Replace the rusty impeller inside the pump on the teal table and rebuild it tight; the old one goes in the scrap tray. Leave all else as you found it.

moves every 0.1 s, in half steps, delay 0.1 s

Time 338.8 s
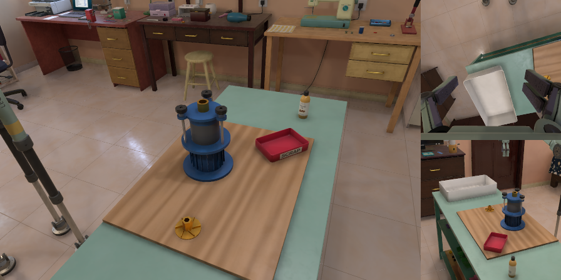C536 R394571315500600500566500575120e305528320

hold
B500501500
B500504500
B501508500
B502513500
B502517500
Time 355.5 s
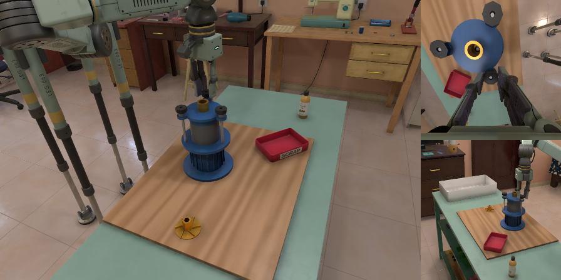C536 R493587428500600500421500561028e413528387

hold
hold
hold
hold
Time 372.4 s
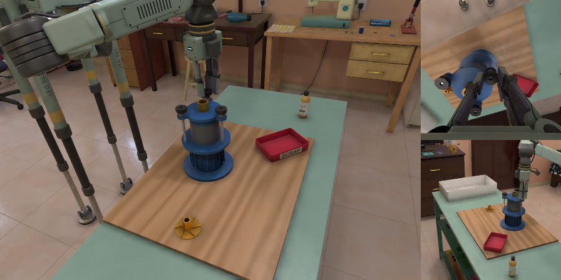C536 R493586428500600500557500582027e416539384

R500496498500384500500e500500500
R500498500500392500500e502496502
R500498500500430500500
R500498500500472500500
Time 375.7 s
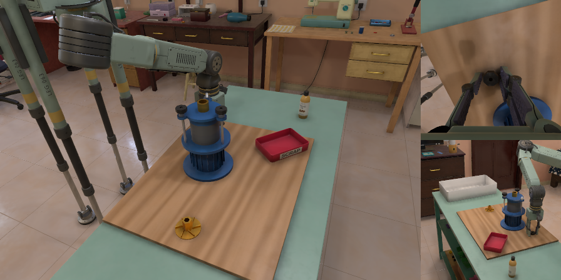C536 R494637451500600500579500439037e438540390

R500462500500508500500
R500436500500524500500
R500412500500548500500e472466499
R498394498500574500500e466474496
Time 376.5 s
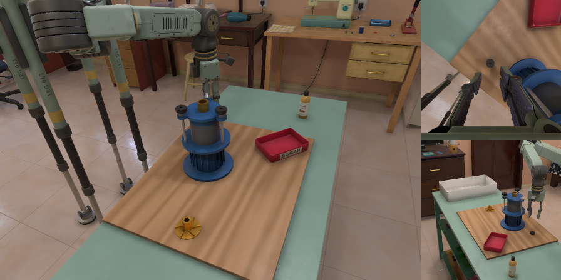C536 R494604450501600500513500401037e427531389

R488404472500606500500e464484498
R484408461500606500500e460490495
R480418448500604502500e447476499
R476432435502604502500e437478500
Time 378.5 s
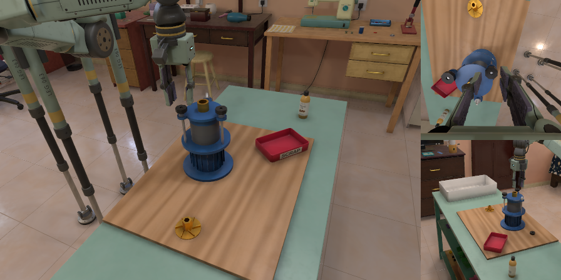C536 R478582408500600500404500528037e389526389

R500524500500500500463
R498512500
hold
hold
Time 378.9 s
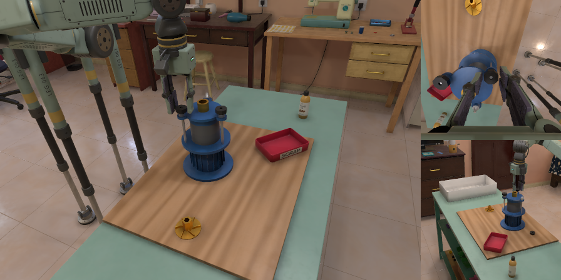C536 R477587408500600500404500528031e389528388

R500500500
hold
hold
hold
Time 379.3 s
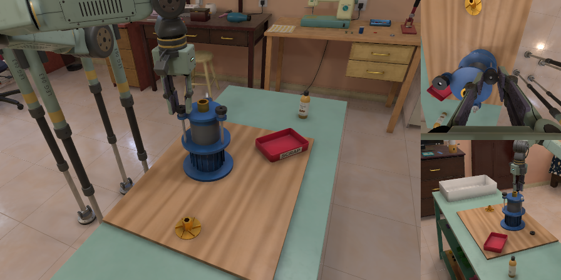C536 R477587408500600500404500528027e389528388

R500500500500496500500
R500500500500480500500
R500500500500458500500
R500500500500426500500
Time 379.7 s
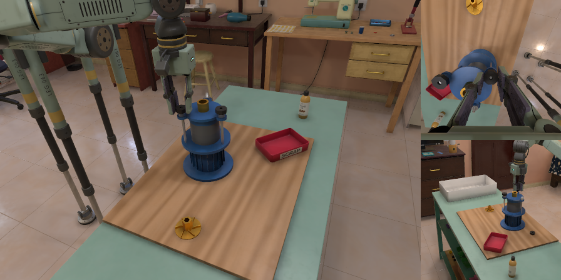C536 R477587408500600500402500519027e389530387

R500500500500398500500e509548483
R502500500500382500500
R502500500500382500500
R502500500500382500500
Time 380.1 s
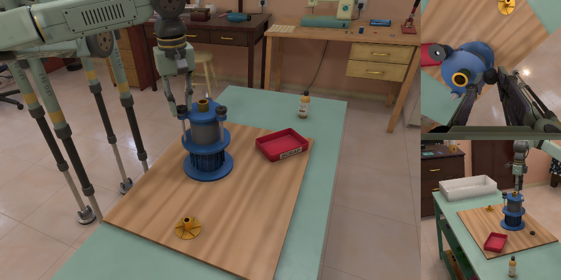C536 R477587408500600500414500449027e391539384

R502500500500382500500e502506498
R502500500500380500500
R502500500500382500500e502492502
R504500501500382500500e502496500
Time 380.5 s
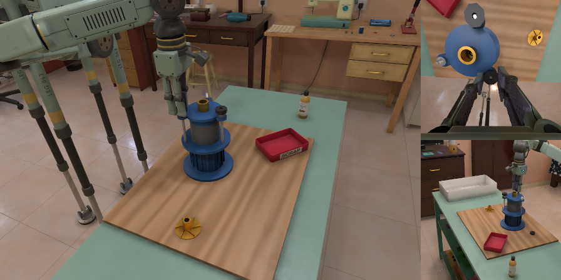C536 R477587408500600500482500402027e391541384

R504500503500382500500e502490502
R504500503500382500500e504496501
R502500502500382500500e504504499
R502500502500380500500e502498500
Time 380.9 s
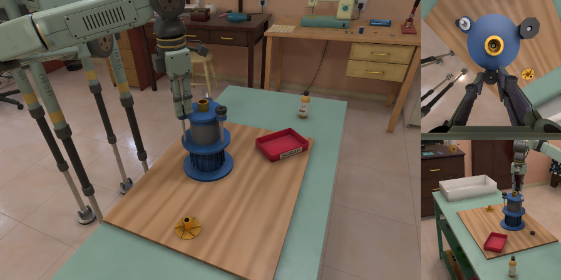C536 R477587408500600500562500422027e391541384

R502500502500382500500
R502500502500380500500e502492502
R501500504500378500500e502496500
R501500504500380500500e500490502
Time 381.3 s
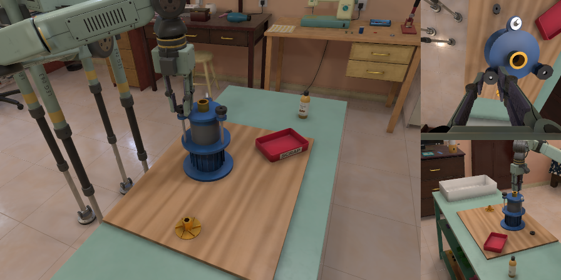C536 R477587408500600500600500496027e391541384

R501500504500382500500e502498500
R501500504500380500500e502498500
R499500504500380500500e500500500
R499500504500382500500
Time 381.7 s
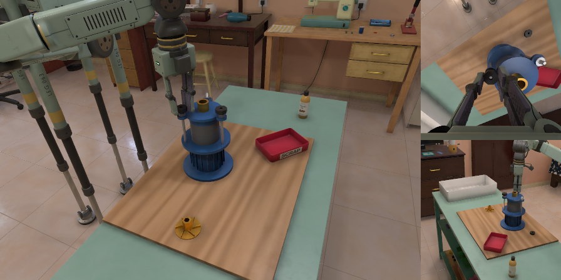C536 R477587408500600500569500572027e391540384

R500500502500388500500e507522495
R500500502500428500500
R500500502500472500500
hold
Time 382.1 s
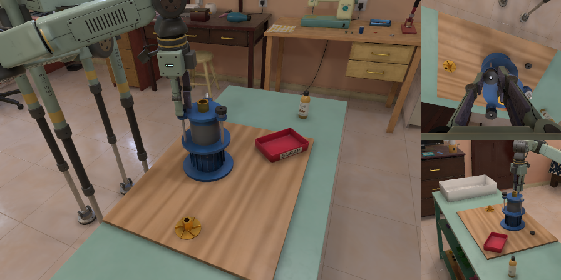C536 R478587408500600500514500599027e392544383

hold
R500500502500500500510
hold
hold
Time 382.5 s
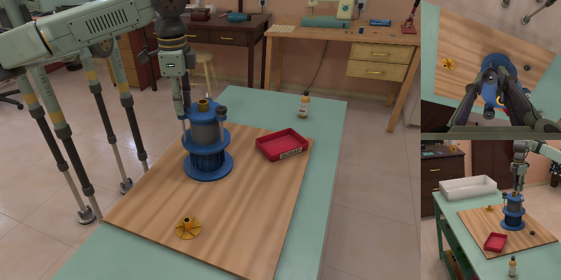C536 R478587408500600500511500599028e392544383

R500500500500502500500
R500500500500510500500
R500500500500548500500
R500500500500590500500
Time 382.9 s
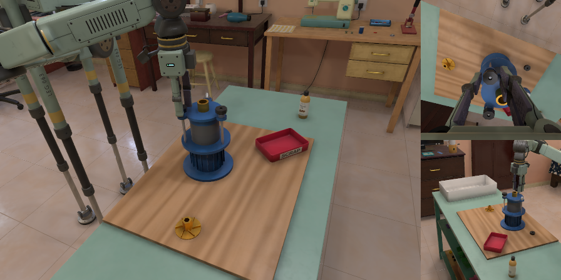C536 R478587408500600500514500599037e392544383

R500500500500612500500
R500498500500618500500
R498500500500616500500
R498500500500616500500
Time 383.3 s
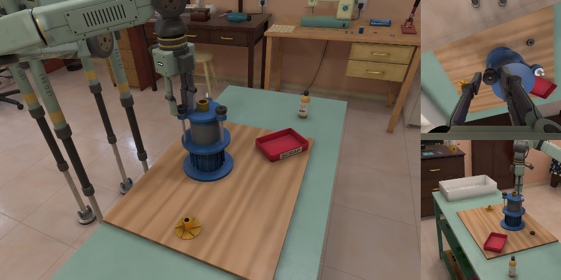C536 R478587408500600500583500556037e390534386

R500500500500616500500
R502498500500616500500e497482506
R500498500500616498500e497492504
R500500500500618498500e498506498
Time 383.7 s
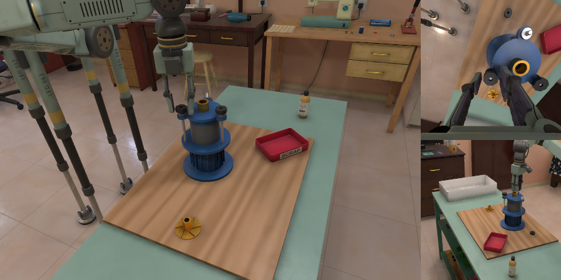C536 R477587408500600500597500476037e389529388

R500500500500616500500e500500500
R500502500500618500500e502504498
R500500500500618500500e500496502
R500500500500618500500e500504498
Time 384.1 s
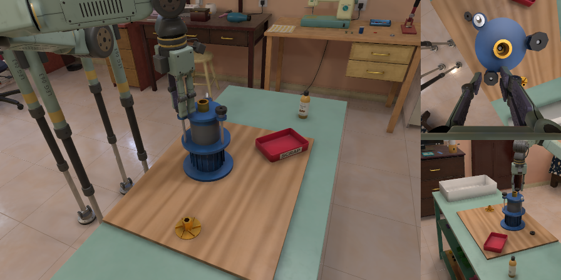C536 R477587408500600500547500412037e389529388

R500500500500618500500e500494502
R500500500500616500500e500502500
R500500500500616500500e500496502
R500500500500616500500e500504498
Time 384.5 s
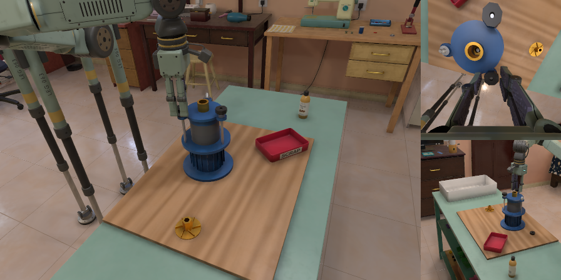C536 R477587408500600500474500403037e389529388

R500500500500616500500e500496502
R500500500500618500500e500504498
R500500498500616500500e500506498
R500500500500616500500e500506498
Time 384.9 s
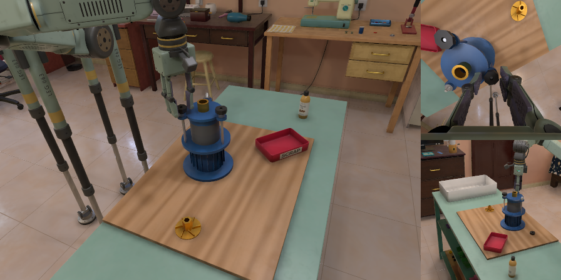C536 R477587408500600500407500464037e389529387

R500500500500618500500e500502500
R500500500500618500500e500500500
R500500500500618500500
R500500500500610500463e496466513
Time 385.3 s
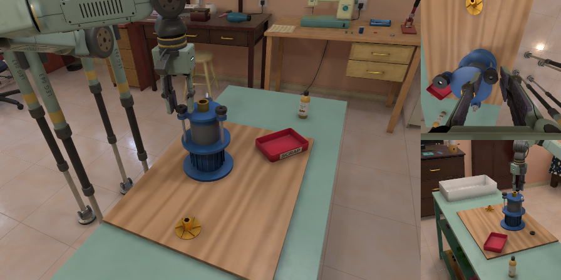C536 R477587408500600500411500546037e389528388

R500498500500572500500
R500500500
R500500500500504500500
hold
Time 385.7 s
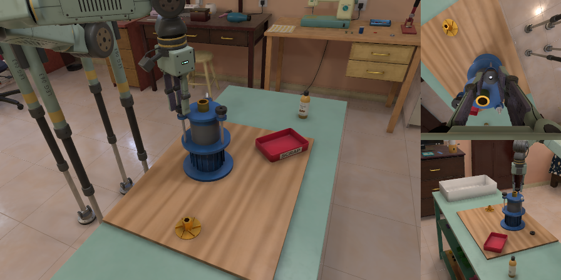C536 R478587408500600500438500579028e389525390

hold
hold
hold
hold
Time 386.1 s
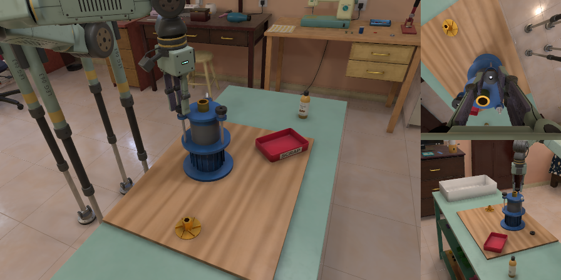C536 R478587408500600500438500579027e389525390

hold
R500500500500452500500
R498500500500406500500
R498500500500384500500e507550481
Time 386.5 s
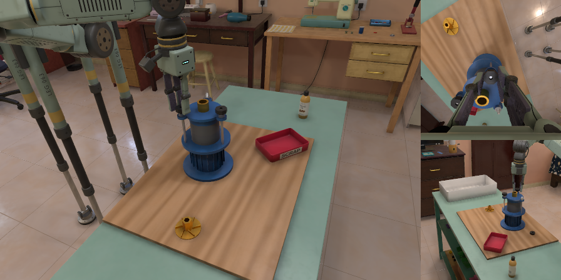C536 R477587408500600500422500563027e389528388

R500500500500384500500
R500500500500384500500
R500500500500384500500
R500500500500382500500
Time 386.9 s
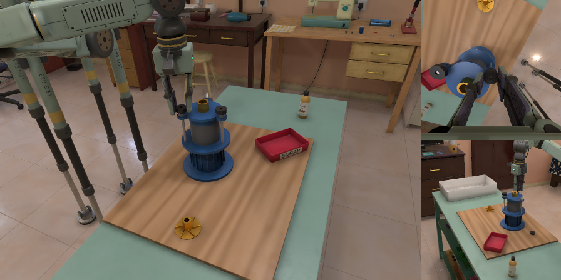C536 R477587408500600500400500495027e390536385

R500500500500384500500e503512496
R500500500500382500500
R500500500500384500500e500494502
R500500498500384500500e500500500
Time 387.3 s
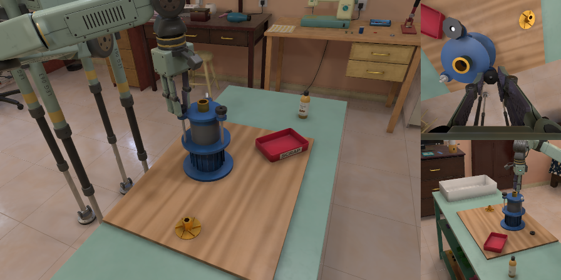C536 R477587408500600500446500416027e391540384

R500500500500382500500e500494502
R500500500500384500500e502500500
R502500500500382500500e502504498
R502500500500380500500e500498500
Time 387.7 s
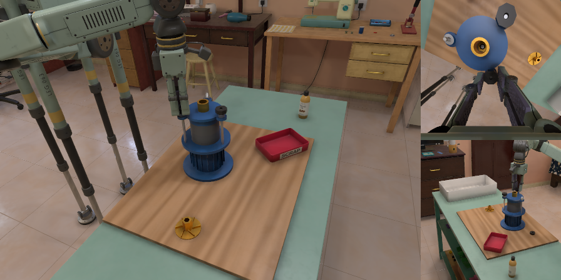C536 R477587408500600500527500404027e391541384

R502500500500382500500e502504498
R502500500500382500500e500492502
R502500500500382500500e502498500
R502500500500384500500e502504498
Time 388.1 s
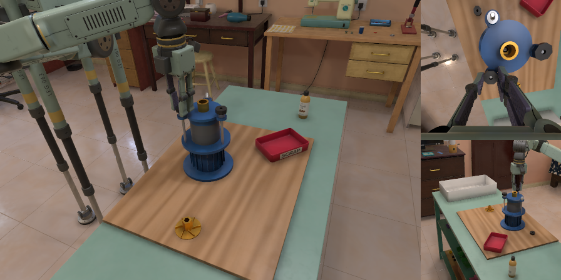C536 R477587408500600500590500457027e391540384

R502500502500384500500e502504498
R502500502500382500500e502504498
R502500502500380500500e500492502
R500500502500382500500
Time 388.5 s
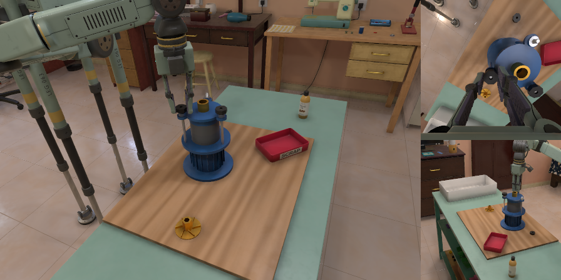C536 R477587408500600500592500539027e392540384

R500500502500382500500e498494502
R500500502500384500500e500500500
R500500502500390500500
R500500502500428500500
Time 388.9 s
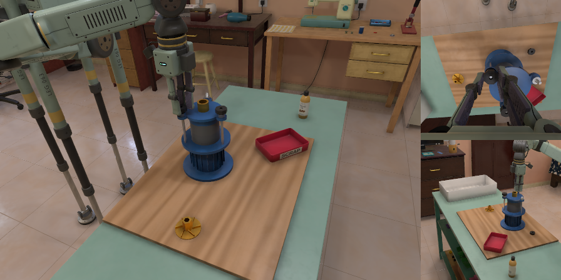C536 R478587408500600500532500595027e392542384

hold
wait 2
R500500500500500500510
hold
hold
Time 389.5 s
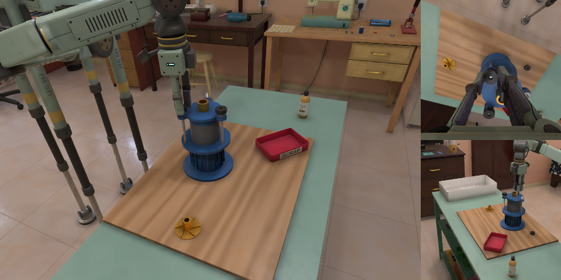C536 R478587408500600500511500599027e392543383

hold
hold
hold
hold
hold
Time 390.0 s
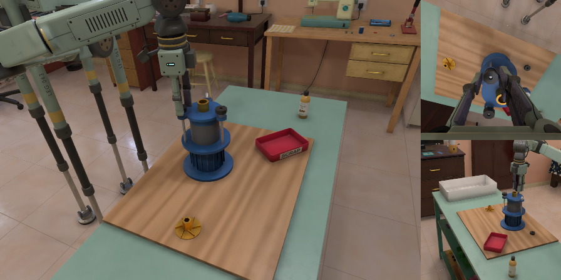C536 R478587408500600500511500599037e392543383

R500500500500526500500
R500500500500570500500
R498500500500604500500e488458512
R498500500500616500500
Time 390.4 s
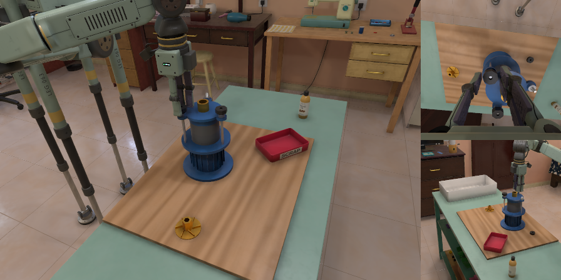C536 R478587408500600500552500586037e391539384

R500500500500618500500
R500498500500618500500
R500498500500618500500
R500500500500618498500e495486505
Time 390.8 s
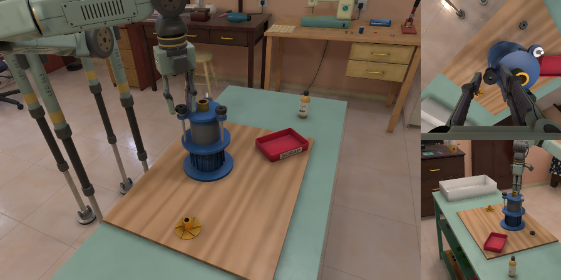C536 R477587408500600500598500518037e390529388

R500500500500616498500e496496501
R500502500500618500500e498504498
R500500500500616500500e500496502
R500500500500616500500e500504498
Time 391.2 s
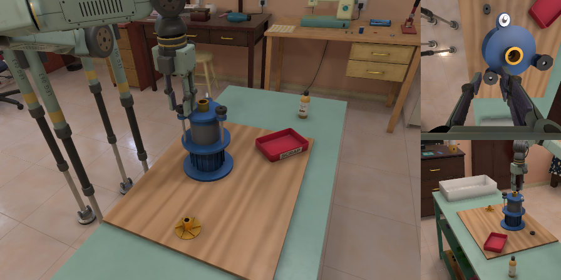C536 R478587408500600500579500438037e389529388

R498500500500616500500e500506498
R500500500500616500500e500506498
R500500500500618500500e500506498
R500498500500618500500e500500500
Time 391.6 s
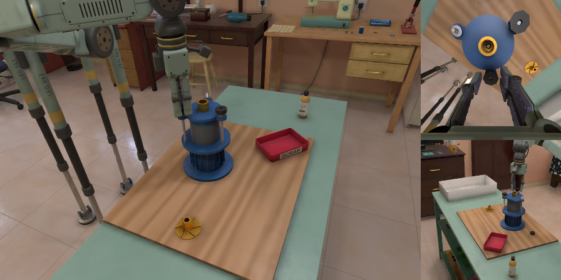C536 R477587408500600500506500400037e389530387

R500500500500616500500e500500500
R500500500500618500500e500496502
R500500500500616500500e500500500
R500500500500616500500e500500500
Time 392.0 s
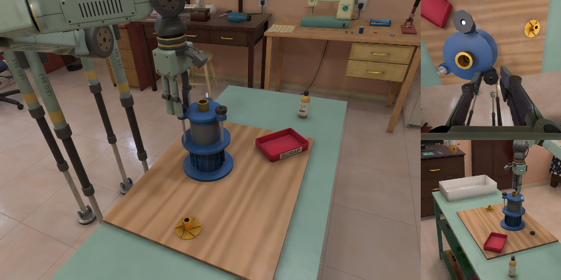C536 R477587408500600500429500429037e389529388

R500500500500616500500e500502500
R500500500500616500500e500496502
R500500500500618500500e500500500
R500500500500618500500e500500500
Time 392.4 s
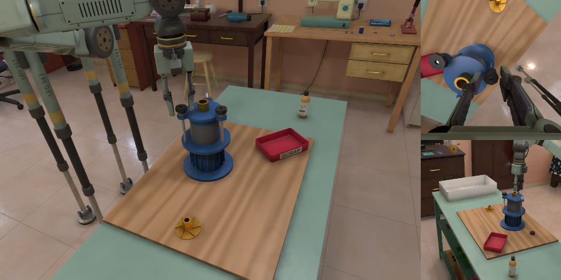C536 R477587408500600500400500506037e389529388

R498500500500616500500
R498500500500618500500e499482508
R498500500500594502463e502502498
R500502500500548500500
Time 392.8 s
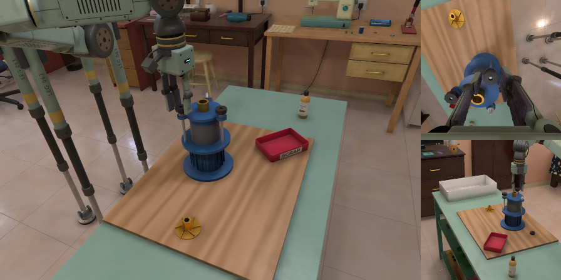C536 R477587408500600500433500575036e389528388

R502500500500514500500
hold
hold
hold
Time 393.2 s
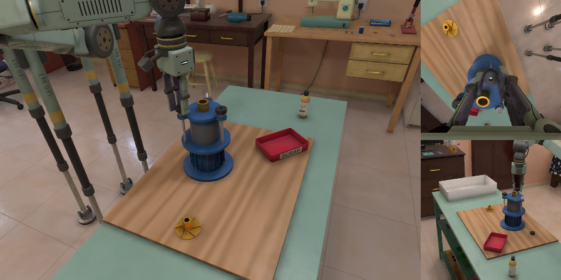C536 R477587408500600500438500579028e389528388

hold
hold
hold
hold
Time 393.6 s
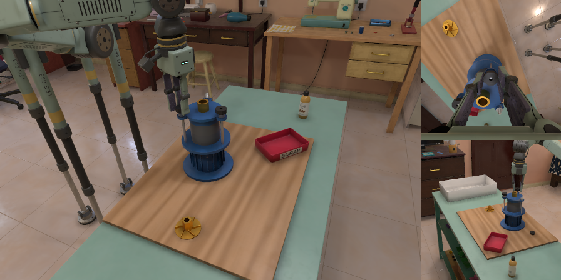C536 R477587408500600500438500579027e389528388

R500498500500452500500
R500498500500406500500
R502498500500386500500
R502498500500384500500e511548484
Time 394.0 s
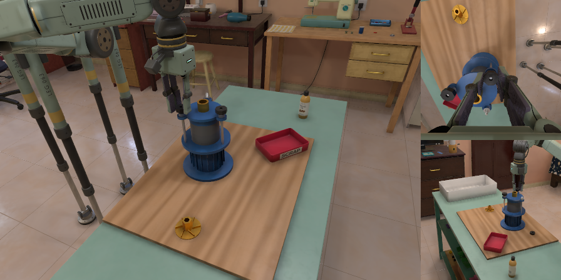C536 R477587408500600500407500536027e390534386

R502498500500384500500
R502498500500384500500e507524493
R502498502500384500500e502504498
R502498502500384500500e502504498
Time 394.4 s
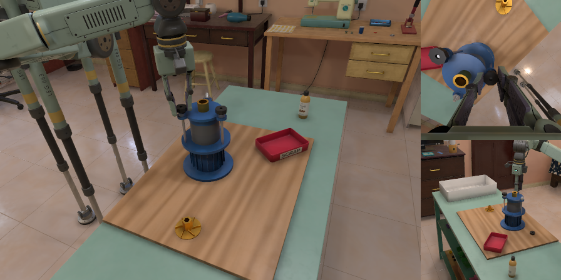C536 R477587408500600500411500454027e391539384

R502498502500384500500e502496500
R502498502500384500500
R502498502500380500500e502498500
R502498502500382500500e502498500
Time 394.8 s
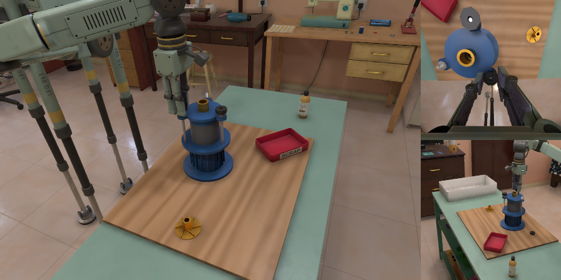C536 R477587408500600500476500403027e391540384

R502498502500384500500e502498500
R500498502500384500500e502494502
R500498502500384500500
R500498502500382500500e502492502
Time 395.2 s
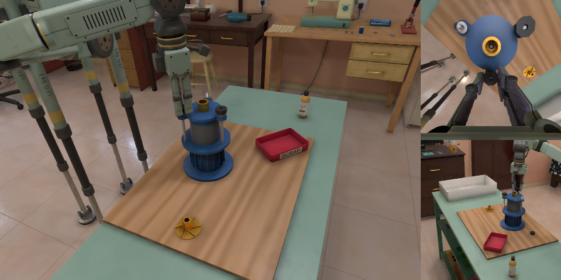C536 R477587408500600500556500417027e391541384

R500498502500382500500
R500498502500382500500e500490502
R500498502500384500500e502500500
R500498502500384500500e500494502
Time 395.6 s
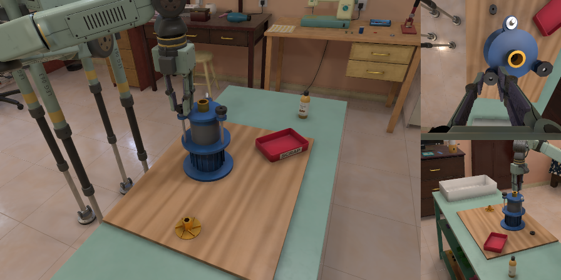C536 R477587408500600500597500477027e391540384

R500498502500382500500e500500500
R500498502500380500500e500504498
R500498502500382500500e498498500
R500498502500380500500e500506498
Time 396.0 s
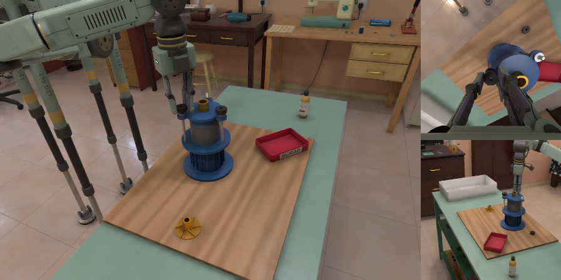C536 R477587408500600500575500566027e391540384

R500498500500384500500e498494502
R500498500500390500500e498500500
R500498500500432500500
R500498502500472500500
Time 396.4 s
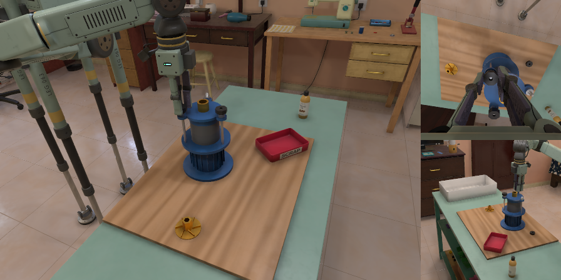C536 R477587408500600500514500599027e392541384

hold
hold
R500498502500500500510
hold
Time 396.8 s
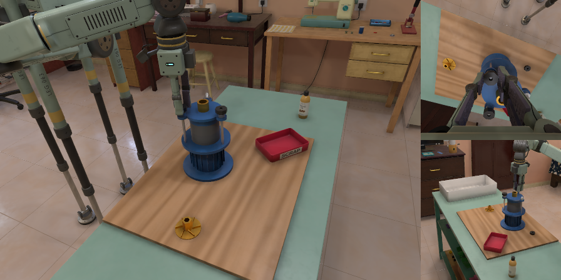C536 R477587408500600500511500599027e392541384

hold
hold
R500500498500508500500
R500500498500548500500
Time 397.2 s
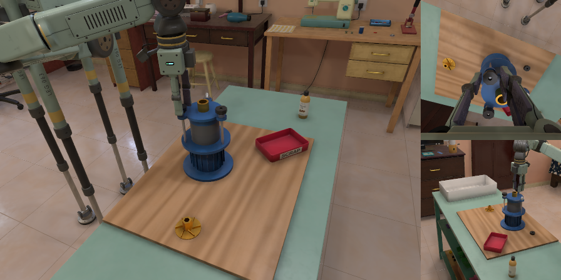C536 R477586408500600500513500599037e392541384

R500500500500590500500
R500500500500612500500e488454514
R498500500500616500500
R498500500500616500500
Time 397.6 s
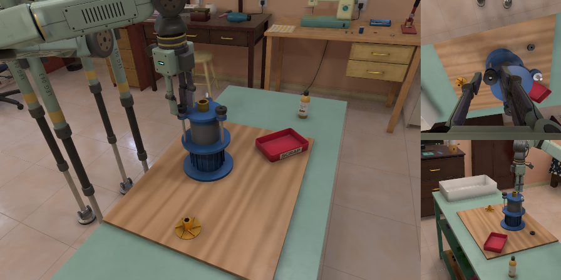C536 R477586408500600500576500565037e390532386

R500500500500618498500e495482507
R500500500500618498500e497488506
R500500500500618500500e500504498
R500498500500618500500e500496502
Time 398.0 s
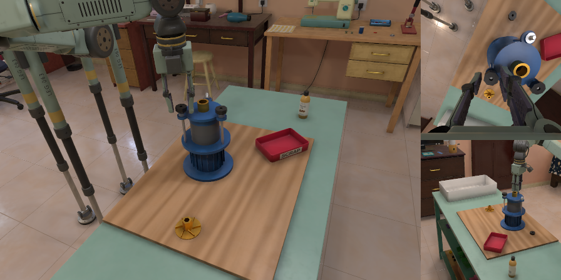C536 R477586408500600500599500486037e389529388

R502500500500616500500e500506498
R500500500500616500500e500496502
R500500500500616500500e500504498
R500498500500616500500e498494502
